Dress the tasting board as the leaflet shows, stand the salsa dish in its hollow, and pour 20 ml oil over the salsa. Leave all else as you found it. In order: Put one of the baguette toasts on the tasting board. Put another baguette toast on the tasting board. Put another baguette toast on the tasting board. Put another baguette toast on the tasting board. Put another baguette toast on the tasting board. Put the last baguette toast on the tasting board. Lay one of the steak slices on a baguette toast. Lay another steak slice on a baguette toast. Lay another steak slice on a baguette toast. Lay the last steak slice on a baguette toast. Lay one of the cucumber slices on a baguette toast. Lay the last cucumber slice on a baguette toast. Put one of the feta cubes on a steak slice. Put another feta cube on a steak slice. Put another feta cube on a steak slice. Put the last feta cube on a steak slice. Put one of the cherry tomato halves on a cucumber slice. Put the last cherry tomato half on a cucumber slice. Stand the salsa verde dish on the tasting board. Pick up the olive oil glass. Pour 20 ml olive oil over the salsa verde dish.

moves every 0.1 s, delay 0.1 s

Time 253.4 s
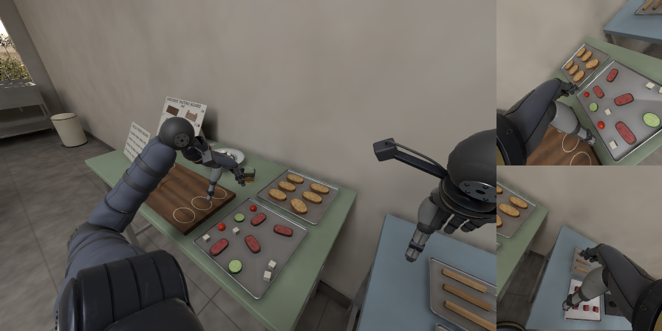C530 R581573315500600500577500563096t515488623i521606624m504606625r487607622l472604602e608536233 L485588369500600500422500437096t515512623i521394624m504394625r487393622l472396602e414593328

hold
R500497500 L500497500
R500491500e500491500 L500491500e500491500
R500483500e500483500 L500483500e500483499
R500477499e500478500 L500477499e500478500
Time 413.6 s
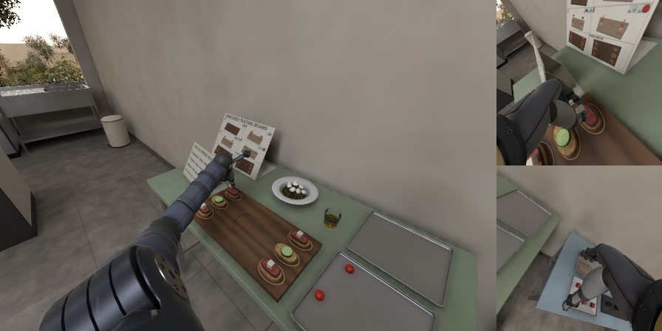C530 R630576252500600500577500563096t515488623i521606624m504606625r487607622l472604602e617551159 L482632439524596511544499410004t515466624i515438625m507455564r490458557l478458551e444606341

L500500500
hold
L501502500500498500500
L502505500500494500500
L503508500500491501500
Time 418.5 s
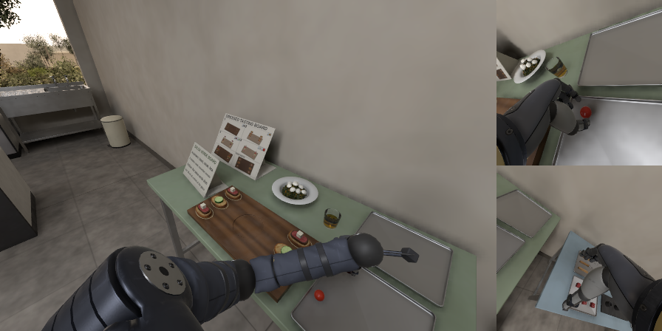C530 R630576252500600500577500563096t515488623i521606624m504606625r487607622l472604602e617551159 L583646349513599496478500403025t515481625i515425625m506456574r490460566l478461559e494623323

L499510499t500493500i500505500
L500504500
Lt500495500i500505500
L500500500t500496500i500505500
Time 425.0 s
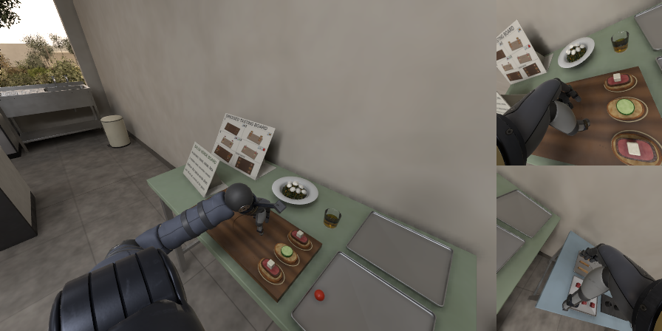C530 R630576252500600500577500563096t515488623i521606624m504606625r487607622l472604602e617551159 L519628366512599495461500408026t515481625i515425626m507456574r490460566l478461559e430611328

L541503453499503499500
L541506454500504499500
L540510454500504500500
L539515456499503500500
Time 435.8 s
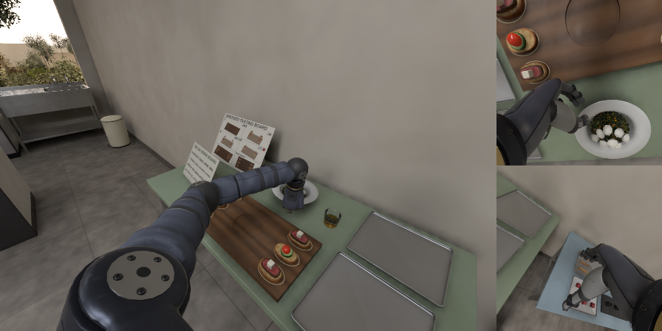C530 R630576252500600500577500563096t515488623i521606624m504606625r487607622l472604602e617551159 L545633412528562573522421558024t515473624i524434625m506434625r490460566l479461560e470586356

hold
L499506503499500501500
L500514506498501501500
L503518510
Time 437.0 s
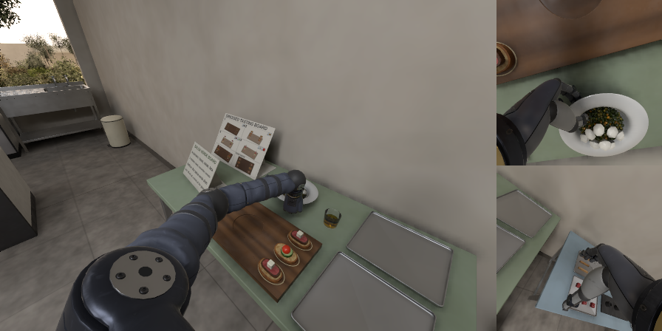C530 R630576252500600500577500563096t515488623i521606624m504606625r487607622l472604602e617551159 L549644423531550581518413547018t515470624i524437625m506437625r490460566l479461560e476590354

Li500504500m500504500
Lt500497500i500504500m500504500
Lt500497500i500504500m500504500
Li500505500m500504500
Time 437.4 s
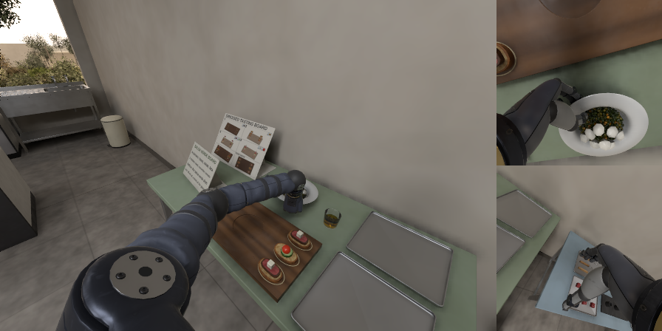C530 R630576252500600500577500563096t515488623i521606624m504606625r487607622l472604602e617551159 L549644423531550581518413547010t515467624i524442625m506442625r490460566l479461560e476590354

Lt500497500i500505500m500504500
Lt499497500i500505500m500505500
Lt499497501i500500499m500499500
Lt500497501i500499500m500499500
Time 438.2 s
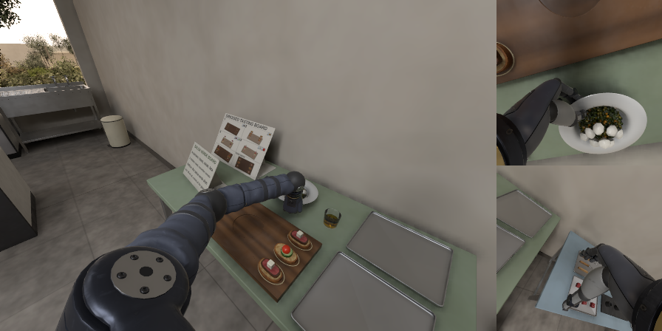C530 R630576252500600500577500563096t515488623i521606624m504606625r487607622l472604602e617551159 L549644423533544584516410541001t515460624i524444626m506444626r490460566l479461560e473591354

L499497500514500494500t505464479i496520490m498520488l501500497
L499497498515500494500t505466480m498519489r500500497l501499497
L500496498515500494500t505467481r500500497
L501495498515500494500l501499498
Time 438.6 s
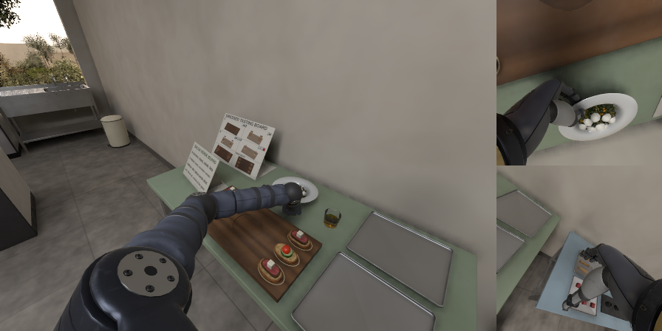C530 R630576252500600500577500563096t515488623i521606624m504606625r487607622l472604602e617551159 L549642423535522591508403521000t514458623i520445625m506445625r490460562l479460556e467594353

L500495499516500494500r500500497l500500498
L499492499516500494500
L499488499515500494500t506465480m499517491r500499497l500500498
L500483499513500494500
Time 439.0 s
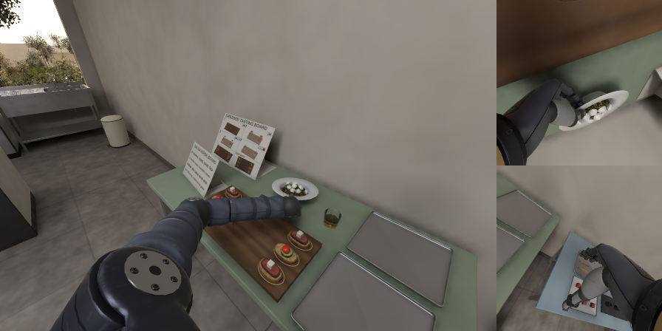C530 R630576252500600500577500563096t515488623i521606624m504606625r487607622l472604602e617551159 L549639423536502593501400501000t514460624i520446624m506445624r490460559l479460554e464596351

L500479499511501495500r500499498l500499498
L496477497507502497500
L490477494504503498500
L477480488503506499500i500518492r500499499l500499499
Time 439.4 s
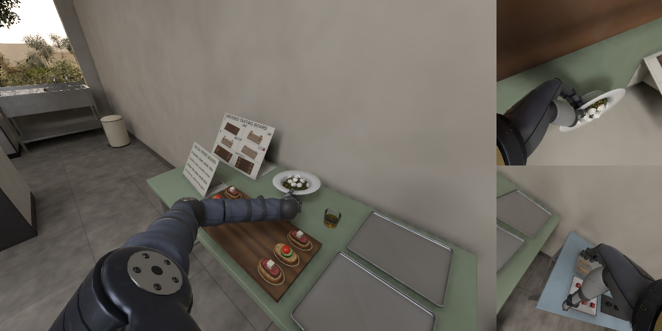C530 R630576252500600500577500563096t515488623i521606624m504606625r487607622l472604602e617551159 L547630422538489592495401490000t514460624i520445624m505445624r490459557l478459552e457594351

L464485481502510499500
L456490478502513499500
L453493476503515499500t505465480i502520491r499499499
L454495476503516499500
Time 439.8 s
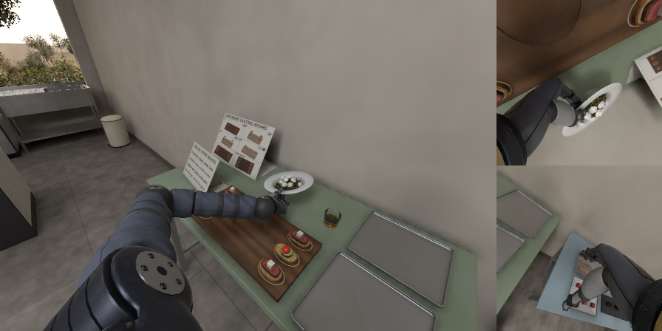C530 R630576252500600500577500563096t515488623i521606624m504606625r487607622l472604602e617551159 L532626414552489585494401490000t515460624i517445625m505446624r490458556l478458551e440585350

L456496476502516498500
L460497478502515498500t501464479i496515493
L464498481502514499500i494514494
L467498483502513499500
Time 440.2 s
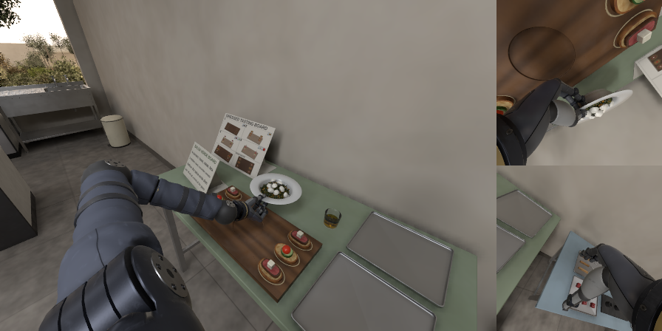C530 R630576252500600500577500563096t515488623i521606624m504606625r487607622l472604602e617551159 L515625403570487570491401491000t517460624i526446625m505445625r489457556l478458551e421563345

L469499484501512499500e489472489
L472499485502511499500i496517492m500518489e487481487
L472498486502510499500e488484487
L469499484502511499500e492481489
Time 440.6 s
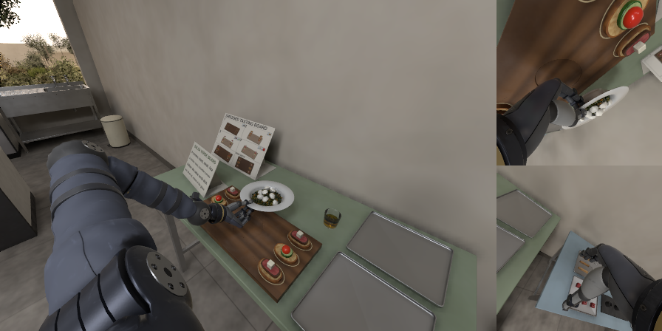C530 R630576252500600500577500563096t515488623i521606624m504606625r487607622l472604602e617551159 L500626395582488556490401493000t516459624i521445625m505445625r489457556l478458551e414547338

L467500483502511498500i499519492m499517490e499480494
L467502481501511498500e502483497
L467506480501512498500
L471510483502510498500t501465480i501519491m497518490
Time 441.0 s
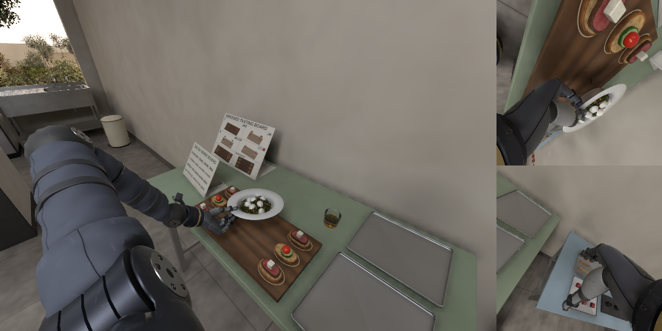C530 R630577252500600500577500563096t515488623i521606624m504606625r487607622l472604602e617551159 L485628386590488541489401495000t516460624i519445625m508445625r489457556l478458551e414539336

L482513490501506498500
L494511496501503498500
L500505499
hold
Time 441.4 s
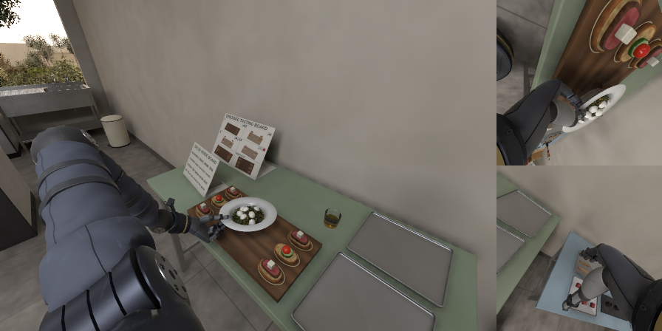C530 R630576252500600500577500563096t515488623i521606624m504606625r487607622l472604602e617551159 L480633383593488535489401496000t515460624i518445625m507445625r489457556l478458551e415541337

L500498499501500497500t500465480i501520491
L500498499
Li500519492
Li498515493m497519489
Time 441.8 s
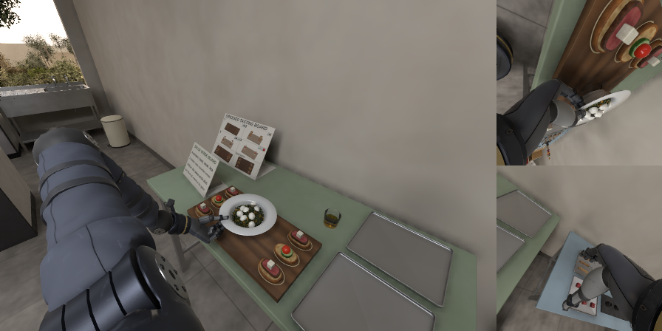C530 R630577252500600500577500563096t515488623i521606624m504606625r487607622l472604602e617551159 L480633383593487535488401495000t514460624i524447625m508444625r489457556l478458551e415542338

Li497511495
L501498499501500498500
hold
Lt503465480i498514494
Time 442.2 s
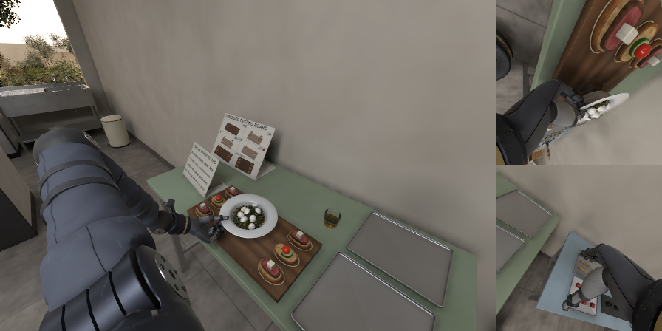C530 R630577252500600500577500563096t515488623i521606624m504606625r487607622l472604602e617551159 L480633383593487535487401495000t513460623i523446625m506444625r489457556l478458551e415542338

L500498500
hold
hold
L500498499501500498500t504465480i496512495
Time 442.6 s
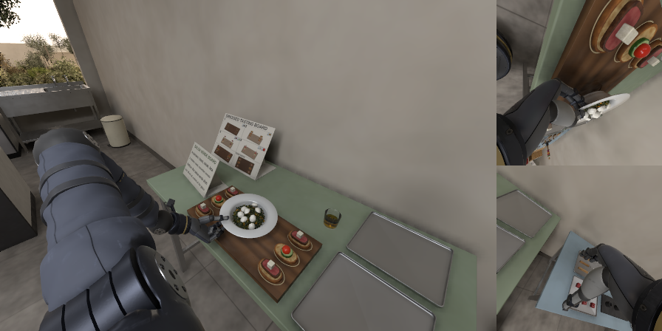C530 R630577252500600500577500563096t515488623i521606624m504606625r487607622l472604602e617551159 L480633383593486535487401495000t513460623i525446625m506444625r489457556l478458551e415542337

hold
hold
Li497514494
hold
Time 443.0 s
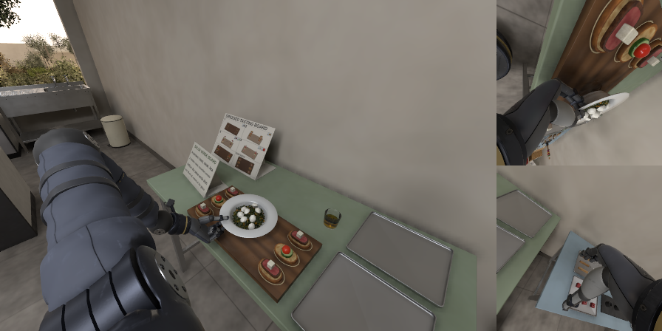C530 R630577252500600500577500563096t515488623i521606624m504606625r487607622l472604602e617551159 L480633383593486535487401495000t513460623i523446625m506444625r489457556l478458551e415542337

hold
hold
hold
hold
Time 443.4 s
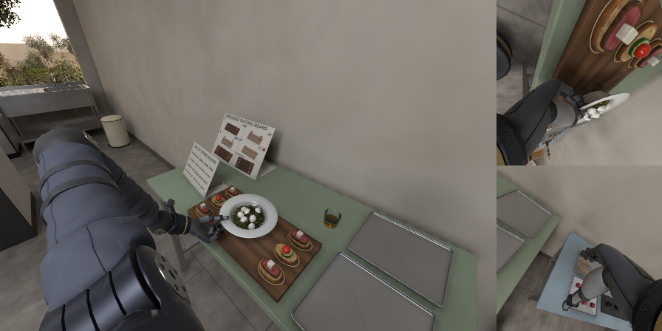C530 R630577252500600500577500563096t515488623i521606624m504606625r487607622l472604602e617551159 L480633383593486535487401495000t513460623i524446625m506444625r489457556l478458551e415542338

L502502501499500501500
L503506502498500505500t505465480m499519490
L502505501497500509500
L501502500496500512500
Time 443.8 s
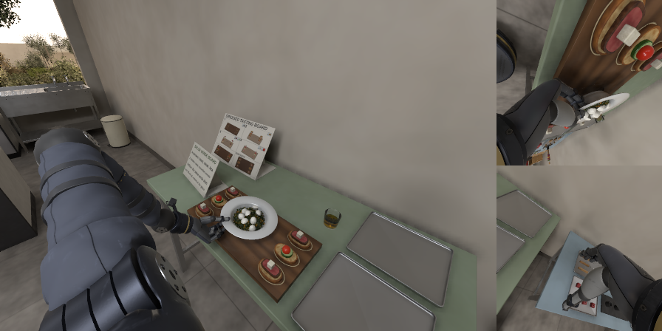C530 R630577252500600500577500563096t515488623i521606624m504606625r487607622l472604602e617551159 L481635384593494535494400498000t513460623i524446625m506444625r489457556l478458551e415542338

L500500499495500513500
L500500499495500514500
L500501500495500514500
L500501500495500514500t505466480i496515493
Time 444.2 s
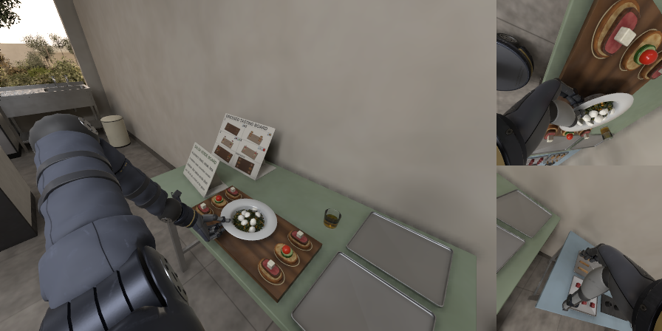C530 R630577252500600500577500563096t515488623i521606624m504606625r487607622l472604602e617551159 L481637384592516535515401506000t513459623i524446625m506445625r489457556l478458551e417535338

L501501500495500514500
L501501500495500514500
L502501500495501513500t506468482i497518492m499519489
L502501500496501510500
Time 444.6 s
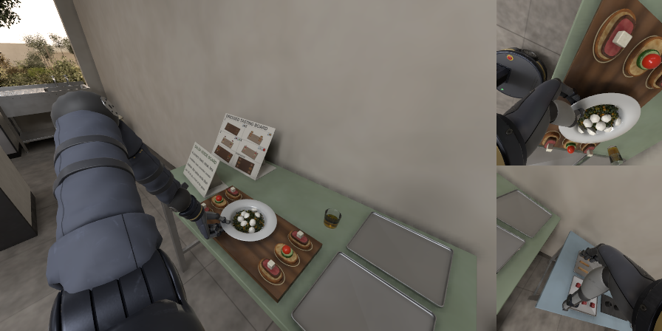C530 R630576252500600500577500563096t515488623i521606624m504606625r487607622l472604602e617551159 L481638384586538533536408513000t513457622i523444625m506444625r489457556l478458551e428526341

L502500500498500505500
L501499500499500502500
hold
hold
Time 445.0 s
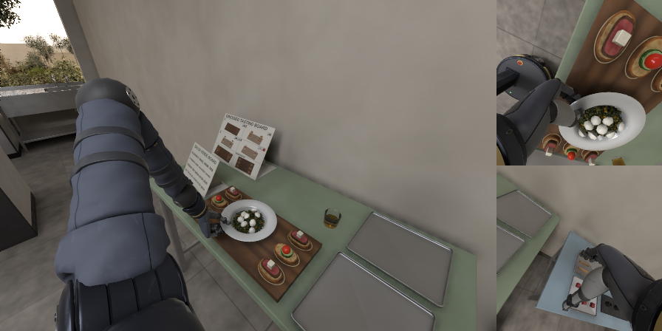C530 R630576252500600500577500563096t515488623i521606624m504606625r487607622l472604602e617551159 L481639384583546531543411516000t514457622i525444626m505444626r489457556l478458551e438521345

L501501500499500503500t504476488i496514494m501515492
L500501500499500504500t501491497i499505499m500505498
L500501500499500504500t500501500i500499500m499499500
L500500500499500503500t499502500i500498500m497499500
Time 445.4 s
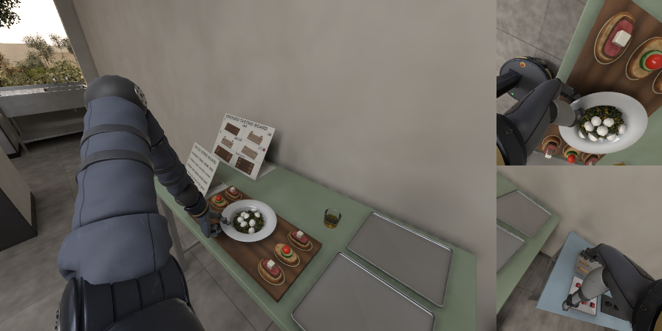C530 R630577252500600500577500563096t515488623i521606624m504606625r487607622l472604602e617551159 L481639384581550531547413517000t514458623i525443626m506443626r489457556l478458551e443520346

L500500499499500503500t499503500i500497499m498497499
L498500499499500503500t499504500i500497499m499496499
L494498498498500503500t500513501i500491499m500490499r500500503l501502502
L490495497498500505500t501514501i499492500m501492500r500501504l500501503
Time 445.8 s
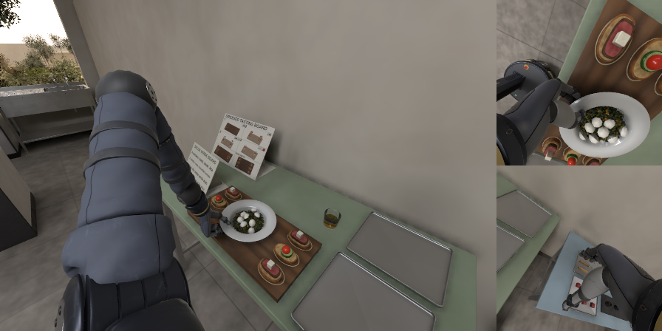C530 R630577252500600500577500563096t515488623i521606624m504606625r487607622l472604602e617551159 L480639384579554530551416519011t513464623i525438625m504437625r489457556l478459551e448518346

L485493494498500507500t501510501r501502507l501502506
L481490492497500507500t501504501m501499500r500501504l500501504
L482484493498500505500m501500500r500499503e513483491
L486481495r500500502l500500502
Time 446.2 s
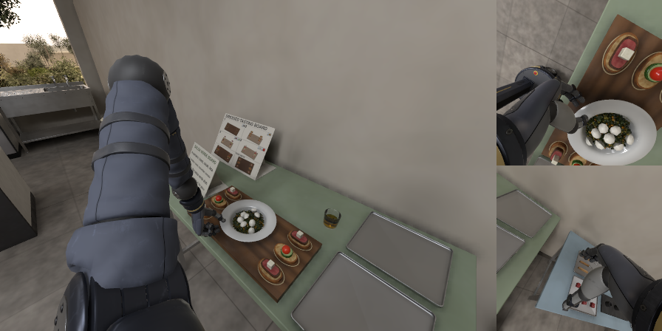C530 R630577252500600500577500563096t515488623i521606624m504606625r487607622l472604602e617551159 L472635381573562528558422522026t515474624i524433625m506432625r490459563l478461557e455511344

L491482496r500500502
L495485498500500499500l501500502
L498492500r500500502
Lr500501501
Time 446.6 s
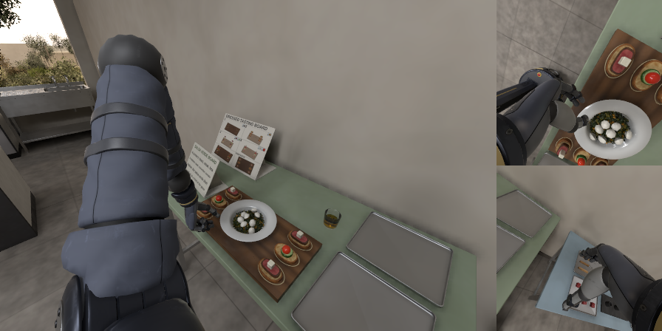C530 R630577252500600500577500563096t515488623i521606624m504606625r487607622l472604602e617551159 L470628380573562528558421522026t515474624i524433625m506432625r490459565l479461559e456506340

Lr500501501l500500501
L500500500
L499498500500499499500
L496490503502496496500
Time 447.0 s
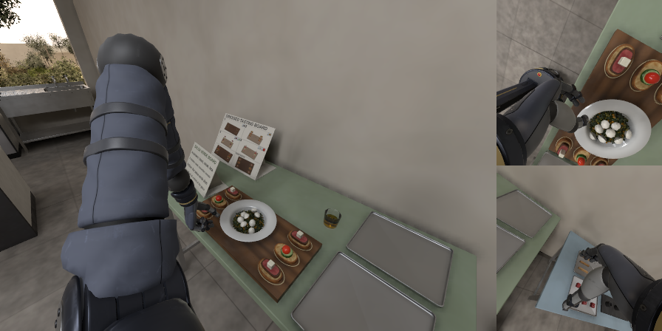C530 R630576252500600500577500563096t515488623i521606624m504606625r487607622l472604602e617551159 L470628380574562528558421522026t515474624i524433625m506432625r490460566l478461560e456506340

L492481506505492493500
L488472509508487489500
L486466511510483486500
L486464511510482484500
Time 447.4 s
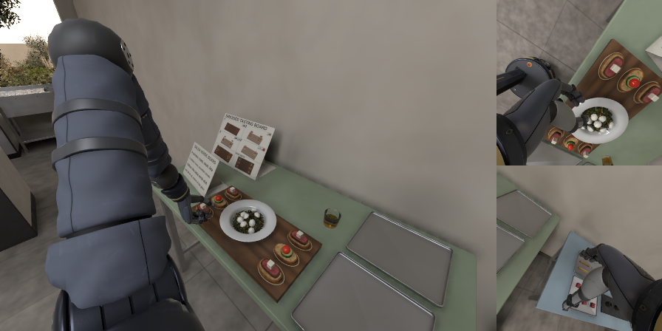C530 R630577252500600500577500563096t515488623i521606624m504606625r487607622l472604602e617551159 L465616384575545548540411522026t515474624i524433625m506432625r490460566l478461560e441501330

L487465511510482484500e451499461
L489471511508485487500
L491477508506490491500
L495487505503495496500
